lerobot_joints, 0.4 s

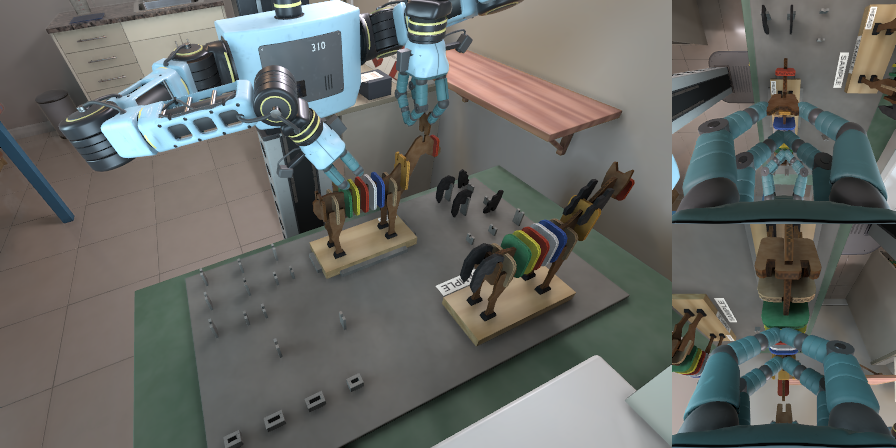R joints 87 46 -78 116 103 -70 -111, 410 -27 1024, 0 53 -85, -100 0 0, 0, tips 18 -9 127, 19 3 125, -19 4 126, -19 -7 127. L joints 118 38 -92 104 -64 100 67, 412 118 1114, -2 0 -100, 100 -1 -2, 25, tips 19 19 130, 19 -22 131, -19 -4 131, -19 5 131. Torso joints 677. Base. Camera 922 -252 1419, -69 25 -68, 40 91 -7
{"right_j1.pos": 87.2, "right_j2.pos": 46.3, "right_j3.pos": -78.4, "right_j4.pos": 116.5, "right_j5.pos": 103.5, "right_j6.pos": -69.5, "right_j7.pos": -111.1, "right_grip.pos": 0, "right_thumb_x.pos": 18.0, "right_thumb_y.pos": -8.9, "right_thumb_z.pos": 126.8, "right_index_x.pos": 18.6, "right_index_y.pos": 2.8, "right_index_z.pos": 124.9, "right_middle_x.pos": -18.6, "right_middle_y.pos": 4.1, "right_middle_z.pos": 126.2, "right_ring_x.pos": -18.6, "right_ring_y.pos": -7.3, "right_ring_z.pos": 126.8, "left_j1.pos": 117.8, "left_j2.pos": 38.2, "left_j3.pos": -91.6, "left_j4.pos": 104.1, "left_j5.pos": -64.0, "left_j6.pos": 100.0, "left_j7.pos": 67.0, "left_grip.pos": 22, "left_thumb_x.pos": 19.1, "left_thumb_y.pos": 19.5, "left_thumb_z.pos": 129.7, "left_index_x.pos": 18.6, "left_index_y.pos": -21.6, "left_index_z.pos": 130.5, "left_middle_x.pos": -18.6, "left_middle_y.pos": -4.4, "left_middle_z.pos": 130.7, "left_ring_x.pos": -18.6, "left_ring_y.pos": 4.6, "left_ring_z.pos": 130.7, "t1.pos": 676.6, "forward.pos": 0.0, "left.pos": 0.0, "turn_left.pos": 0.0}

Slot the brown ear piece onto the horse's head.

{"right_j1.pos": 86.9, "right_j2.pos": 46.3, "right_j3.pos": -78.5, "right_j4.pos": 116.4, "right_j5.pos": 103.4, "right_j6.pos": -69.3, "right_j7.pos": -111.2, "right_grip.pos": 0, "right_thumb_x.pos": 18.9, "right_thumb_y.pos": 9.0, "right_thumb_z.pos": 114.7, "right_index_x.pos": 18.6, "right_index_y.pos": -23.1, "right_index_z.pos": 102.5, "right_middle_x.pos": -18.6, "right_middle_y.pos": -23.9, "right_middle_z.pos": 101.4, "right_ring_x.pos": -18.6, "right_ring_y.pos": 22.4, "right_ring_z.pos": 102.1, "left_j1.pos": 116.7, "left_j2.pos": 38.7, "left_j3.pos": -92.1, "left_j4.pos": 105.6, "left_j5.pos": -65.1, "left_j6.pos": 98.7, "left_j7.pos": 66.6, "left_grip.pos": 9, "left_thumb_x.pos": 18.9, "left_thumb_y.pos": -9.8, "left_thumb_z.pos": 115.5, "left_index_x.pos": 17.6, "left_index_y.pos": 25.1, "left_index_z.pos": 96.7, "left_middle_x.pos": -18.6, "left_middle_y.pos": 37.5, "left_middle_z.pos": 91.8, "left_ring_x.pos": -18.6, "left_ring_y.pos": -37.1, "left_ring_z.pos": 92.1, "t1.pos": 676.4, "forward.pos": 0.0, "left.pos": 0.0, "turn_left.pos": 0.0}
